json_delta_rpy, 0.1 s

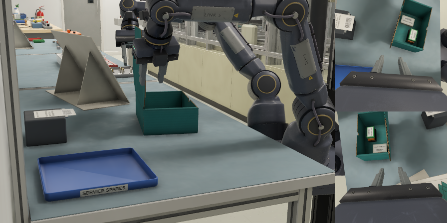R 549 -255 175, -1 56 -83, 100 1 0, 40. L 532 194 190, 5 -50 -86, -98 -20 6, 41. Base. Camera 670 1343 397, -15 -96 -25, -99 15 0

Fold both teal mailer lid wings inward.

{"right": {"position": {"x": -1.2, "y": 3.2, "z": 1.7}}, "left": {"position": {"x": 2.7, "y": -4.3, "z": -1.9}, "rotation": {"roll": -1.3, "pitch": -1.3, "yaw": -4.0}}}
